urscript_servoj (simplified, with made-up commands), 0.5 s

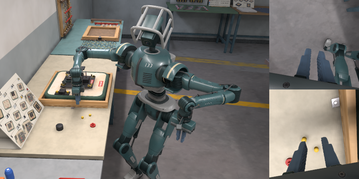R joints 80 62 -84 114 -96 89 96, 412 -274 110, 0 0 -100, -71 -70 0, 30. L joints 72 102 -67 120 97 -94 26, 295 453 187, -1 -1 -100, 11 -99 1, 14. Torso joints 397. Base. Camera 1181 964 1030, -63 -60 -50, -71 71 4
right: servoj([1.3927, 1.0897, -1.4688, 1.9860, -1.6684, 1.5549, 1.6836])
right: rq_move(186)
left: servoj([1.2637, 1.7797, -1.1610, 2.1028, 1.6939, -1.6374, 0.4508])
left: rq_move(222)
set_torso([0.397])
set_base([0.000, 0.000, 0.0000])

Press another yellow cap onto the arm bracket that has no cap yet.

right: servoj([1.2586, 0.9208, -1.5364, 1.9036, -1.8196, 1.4338, 1.7882])
left: servoj([1.2637, 1.7807, -1.1619, 2.1025, 1.6945, -1.6358, 0.4495])
